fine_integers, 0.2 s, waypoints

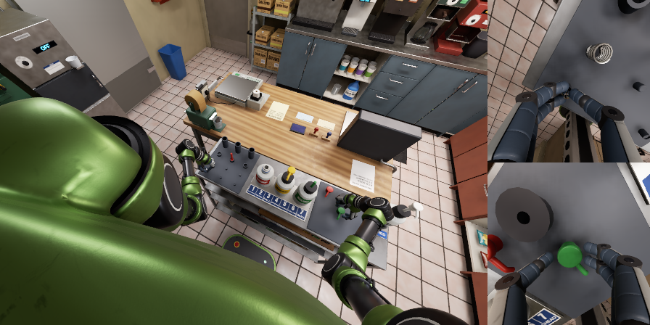R 549 -330 32, -3 -4 -100, -59 -81 5, 45, tips 0 -31 145, 12 30 147, -12 30 147. L 405 466 32, -1 2 -100, 49 -87 -2, 2, tips 0 10 145, 12 -8 146, -12 -11 147. Base. Camera 93 33 933, 44 24 -86, 48 -88 0
54927,-32951,3192,29407,-9624,-193,4472,0,-3134,14527,1151,3046,14661,-1151,3050,14689,40461,46567,3170,-30240,-7865,69,211,0,962,14504,1152,-846,14630,-1151,-1072,14692,0,0,0

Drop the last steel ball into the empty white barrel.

54927,-32970,3192,29409,-9624,-192,4512,0,-3097,14534,1152,3084,14667,-1151,3026,14699,41328,44078,6798,-30239,-7859,59,0,0,399,14312,1152,-509,14484,-1152,-418,14462,4,0,-2
